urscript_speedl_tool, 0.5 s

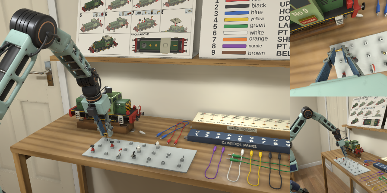R -197 522 1161, 13 94 31, 93 0 -38, 26. Base. Camera 1376, -2 31 95, 100 5 0

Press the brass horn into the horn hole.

speedl(in_tool([0.032, 0.008, -0.038, 0.00, 0.00, 0.00]), a=5)
rq_move(255)
set_base([0.000, 0.000, 0.000])
